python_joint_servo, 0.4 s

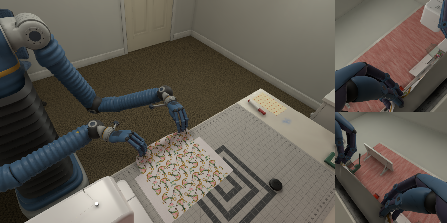R joints 55 -4 -86 92 -37 -61 81, 635 434 59, 71 39 -59, 49 33 81, 0, tips 15 36 144, 24 47 143, 6 45 144, -10 42 138. L joints 8 17 44 105 82 -59 -56, 634 648 60, 78 -19 -60, -58 13 -80, 0, tips 15 -33 144, 24 -44 143, 6 -44 143, -10 -42 138. Torso joints 313. Camera 1075 167 827, -53 47 -71, 61 79 7
right.servo_j([0.966, -0.065, -1.507, 1.602, -0.641, -1.071, 1.413])
right.gripper.move(0.000)
right.move_thumb(0.015, 0.036, 0.144)
right.move_index(0.024, 0.047, 0.143)
right.move_middle(0.006, 0.045, 0.144)
right.move_ring(-0.010, 0.042, 0.138)
left.servo_j([0.139, 0.295, 0.768, 1.826, 1.430, -1.026, -0.977])
left.gripper.move(0.000)
left.move_thumb(0.015, -0.033, 0.144)
left.move_index(0.024, -0.044, 0.143)
left.move_middle(0.006, -0.044, 0.143)
left.move_ring(-0.010, -0.042, 0.138)
torso.move(0.313)

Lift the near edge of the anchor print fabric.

right.servo_j([1.125, -0.075, -1.506, 1.625, -0.446, -1.047, 1.384])
right.move_thumb(0.015, 0.047, 0.143)
right.move_index(0.022, 0.040, 0.140)
right.move_middle(0.006, 0.040, 0.141)
left.servo_j([0.209, 0.398, 0.749, 1.834, 1.381, -1.072, -0.829])
left.move_thumb(0.016, -0.045, 0.143)
left.move_index(0.021, -0.037, 0.140)
left.move_middle(0.006, -0.041, 0.141)
